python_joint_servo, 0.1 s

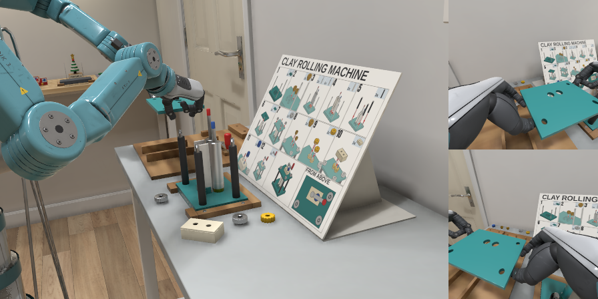R joints 28 19 -44 109 22 -59 67, 474 10 159, 2 64 -76, 100 -3 0, 17, tips 15 24 124, 15 69 126, 6 43 74. L joints 87 61 -117 109 26 -13 109, 477 179 160, -2 -64 -77, -100 2 0, 17, tips 15 -24 124, 15 -69 125, 6 -43 75. Torso joints 381. Base. Camera 215 -1036 393, 31 91 -29, 94 -34 -8
right.servo_j([0.489, 0.338, -0.760, 1.898, 0.376, -1.038, 1.170])
right.gripper.move(0.017)
right.move_thumb(0.015, 0.024, 0.124)
right.move_index(0.015, 0.069, 0.126)
right.move_middle(0.006, 0.043, 0.074)
left.servo_j([1.524, 1.064, -2.050, 1.908, 0.450, -0.219, 1.907])
left.gripper.move(0.017)
left.move_thumb(0.015, -0.024, 0.124)
left.move_index(0.015, -0.069, 0.125)
left.move_middle(0.006, -0.043, 0.075)
torso.move(0.381)
base.move(0.000, 0.000, 0.000)

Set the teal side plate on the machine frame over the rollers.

right.servo_j([0.500, 0.438, -0.707, 1.964, 0.489, -1.052, 1.138])
right.move_thumb(0.017, 0.024, 0.124)
right.move_index(0.015, 0.069, 0.125)
left.servo_j([1.527, 0.996, -1.997, 1.965, 0.439, -0.349, 1.974])
left.move_thumb(0.017, -0.024, 0.124)
